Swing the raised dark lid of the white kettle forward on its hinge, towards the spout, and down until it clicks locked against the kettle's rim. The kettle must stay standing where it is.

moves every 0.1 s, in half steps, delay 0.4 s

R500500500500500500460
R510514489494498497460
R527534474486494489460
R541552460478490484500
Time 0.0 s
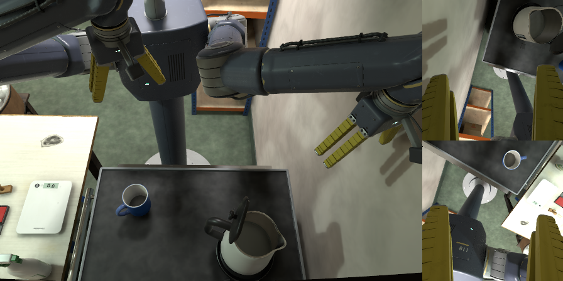C559 R460629357500600500409500459110e381602341 L577630322500600500409500459110e512614357

R548560453475486482460
R553562452473486481460
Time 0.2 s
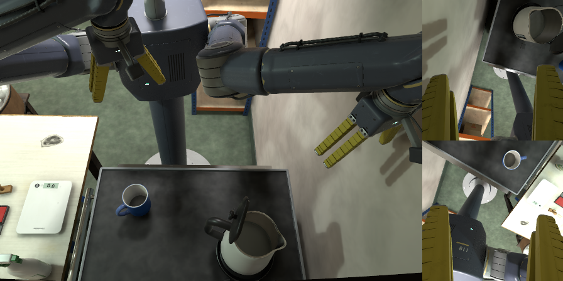C559 R460630356501600499409500459110e382602340 L577630322500600500409500459110e512614357

R553562450473486481460
R555562448473488481460
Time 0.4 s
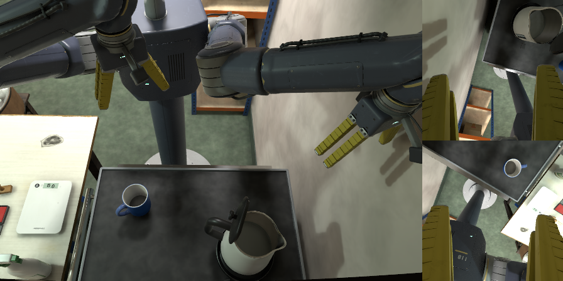C559 R464635353506599492410502456100e382606337 L577630322500600500409500459110e512614357

R556560446473488479460
R558558445473486479460
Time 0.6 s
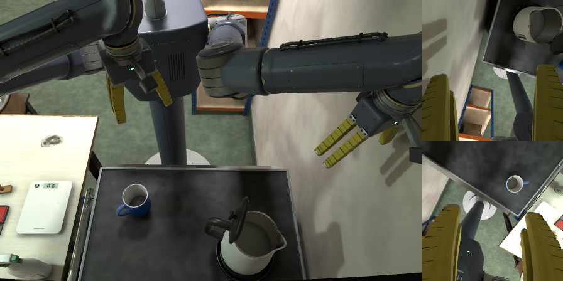C559 R470641348513598483413503451074e384610334 L577630322500600500409500459110e512614357

R558554445471486479467e512560467
R560552445471486479500
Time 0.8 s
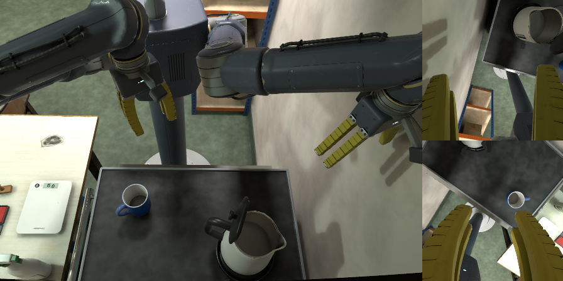C559 R474646344518596477415503448054e384612332 L577630322500600500409500459110e512614357

R562550444471486479500
R563544442471486481500
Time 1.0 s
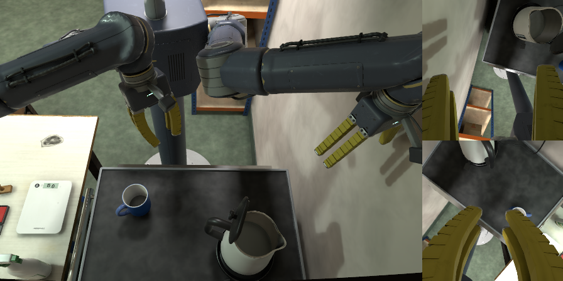C559 R480652338526592469417504444026e386617329 L577630322500600500409500459110e512614357

R565540442471486481500
R562530444475488482500
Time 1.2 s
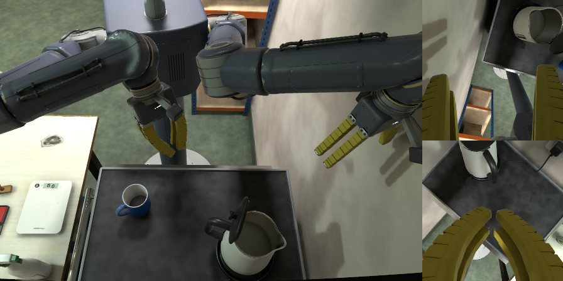C559 R486658333533586462420504440000e387623326 L577630322500600500409500459110e512614357

R555522450478490484500
R536512466484494487500
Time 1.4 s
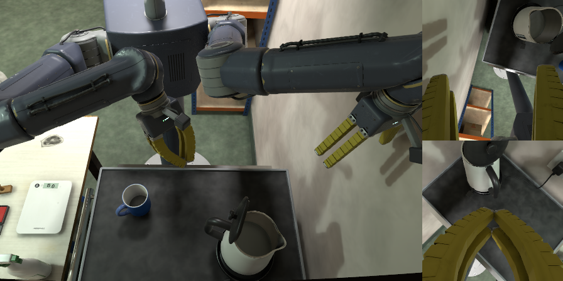C559 R494664326543578454425503434000e389631322 L577630322500600500409500459110e512614357

R517506485
hold
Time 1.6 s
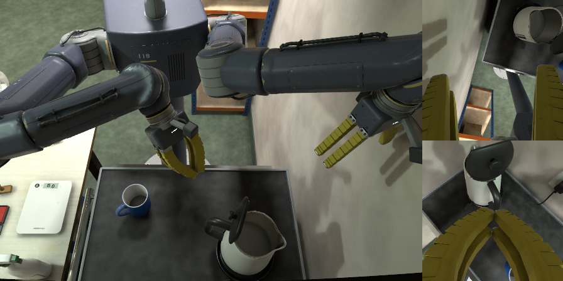C559 R499667321548573451427501431000e390634321 L577630322500600500409500459110e512614357

R500498500
hold
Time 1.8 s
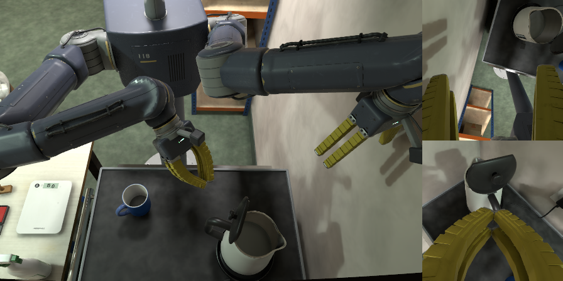C559 R505669316554566447430500429000e392640319 L577630322500600500409500459110e512614357

R513498486496500497500e507514495
R534498465491500490500
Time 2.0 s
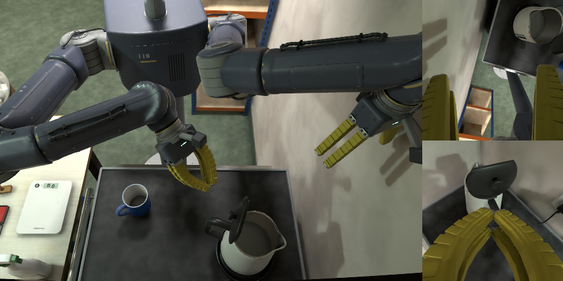C559 R505669316555564446430500429000e392641319 L577630322500600500409500459110e512614357

R553500448488500488500
R565500442486500487500
R569502449489500490500
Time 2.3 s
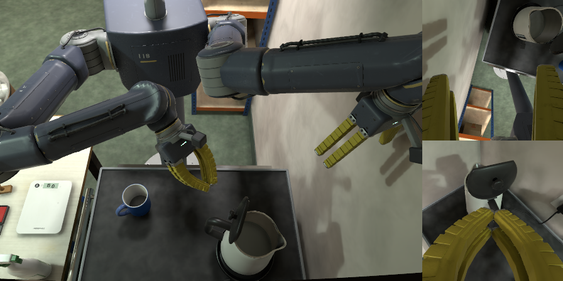C559 R505669315555564446430500429000e393642318 L577630322500600500409500459110e512614357

R575508462493500493500
R574516472
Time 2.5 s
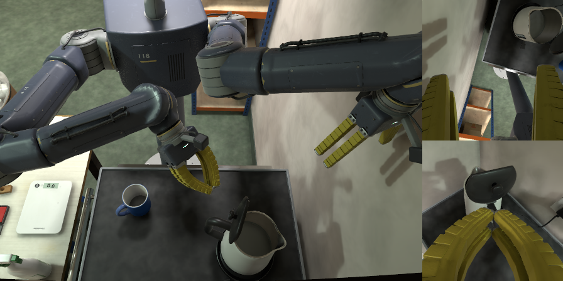C559 R510669311557560444430500429000e396645317 L577630322500600500409500459110e512614357

R570526481e564528495
R563540486
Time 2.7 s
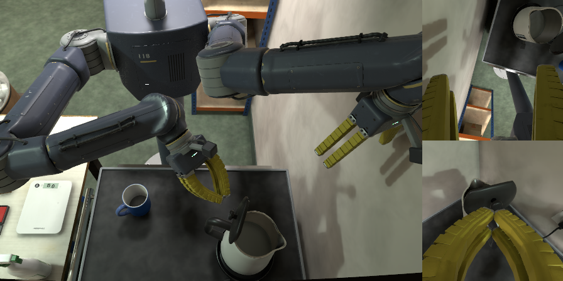C559 R516669305559556442430500429000e400647316 L577630322500600500409500459110e512614357

R554550491
R539556496
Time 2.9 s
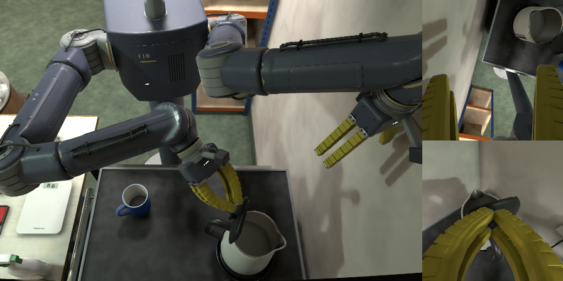C559 R524669302560554441430500429000e407649316 L577630322500600500409500459110e512614357

R524554500
R512546502
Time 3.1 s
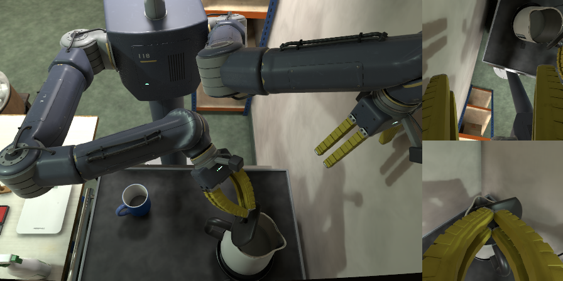C559 R531673300560554441430500429000e414652315 L577630322500600500409500459110e512614357

R504536503
R502524502
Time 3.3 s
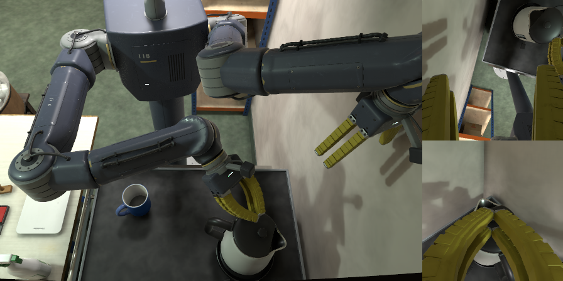C559 R536678299560553441430500429000e418656315 L577630322500600500409500459110e512614357

hold
hold
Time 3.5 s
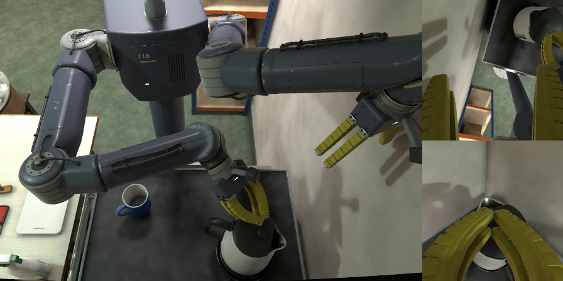C559 R538683299560553441430500429000e419659315 L577630322500600500409500459110e512614357

R498502502
R493484505
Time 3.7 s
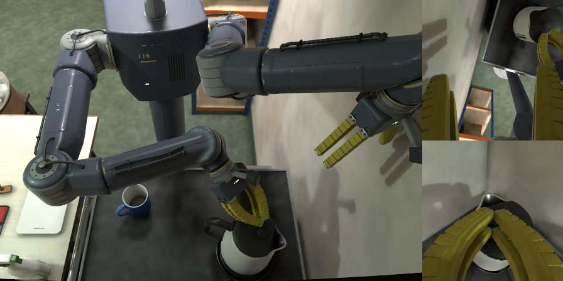C559 R539687300560553441430500429000e419660315 L577630322500600500409500459110e512614357

R483464507502500500540e488478502
R465444512505500505540e473460502
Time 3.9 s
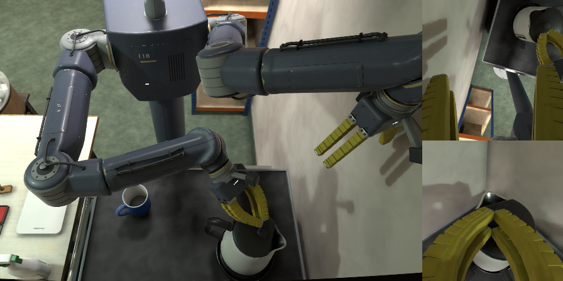C559 R539687300561553440430500429000e419660315 L577630322500600500409500459110e512614357

R450440518509500510540
R436444520510500512540
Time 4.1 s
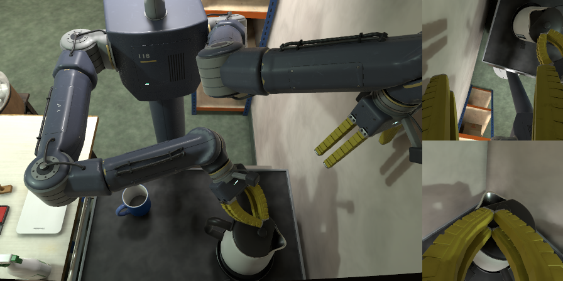C559 R538687300560553440430500429000e419660315 L577630322500600500409500459110e512614357

R428454520512500512540
R422464519512500512540
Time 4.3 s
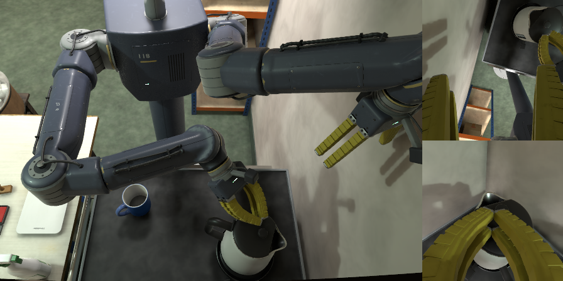C559 R536682301560554441430500429000e416656315 L577630322500600500409500459110e512613357

R424470520512500512540
R437480516511500510540
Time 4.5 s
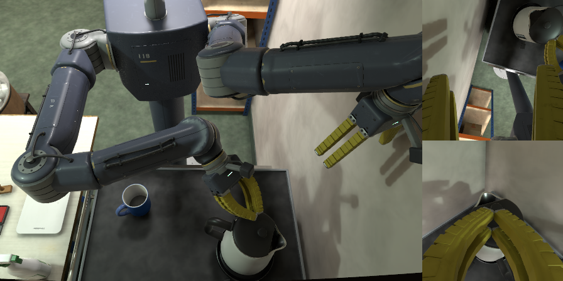C559 R531676303558557442430500429002e412650315 L577630322500600500409500459110e512613357

R454488510509500508540
R475494506505500505540
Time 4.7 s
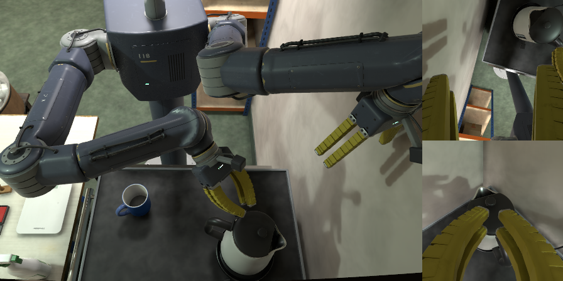C559 R523672305556562445430500429027e405645316 L577630322500600500409500459110e512613357

R489498502502500502536
hold
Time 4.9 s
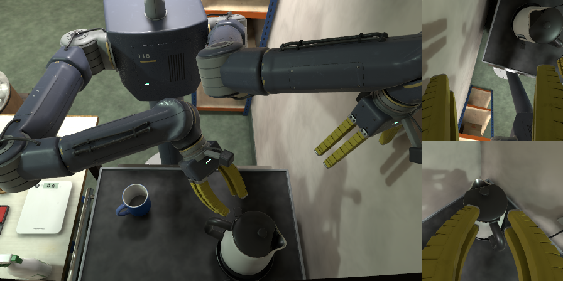C559 R515669307554566447430500429054e400642317 L577630322500600500409500459110e512613357

hold
hold
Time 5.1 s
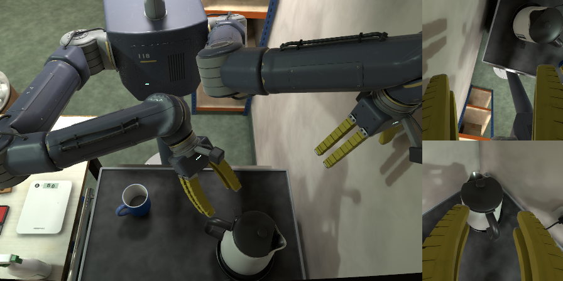C559 R511668307552568449430500429081e397641318 L577630322500600500409500459110e512613357

hold
hold
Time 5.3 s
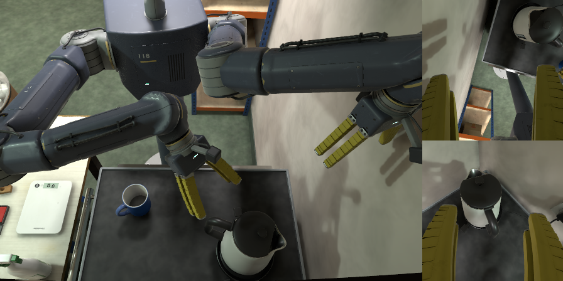C559 R511668308552569449430500429108e397640318 L577630322500600500409500459110e512613357

hold
hold
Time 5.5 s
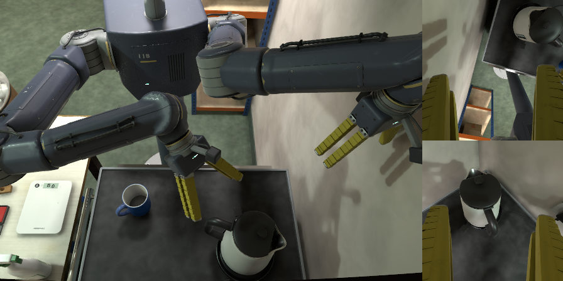C559 R511668308552569449430500429110e397640318 L577630322500600500409500459110e512614357

hold
hold
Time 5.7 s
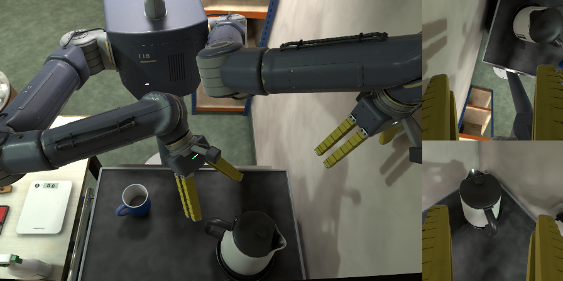C559 R511668308552569449430500429110e397640318 L577630322500600500409500459110e512614357

hold
hold
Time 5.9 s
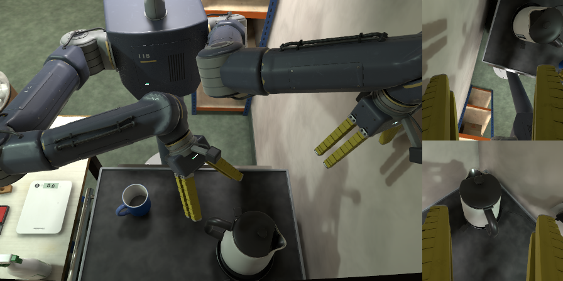C559 R511668308552569449430500429110e397640318 L577630322500600500409500459110e512614357

hold
hold
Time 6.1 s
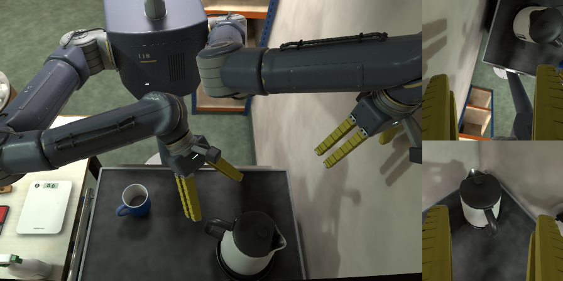C559 R511668308552569449430500429110e397640318 L577630322500600500409500459110e512614357

done
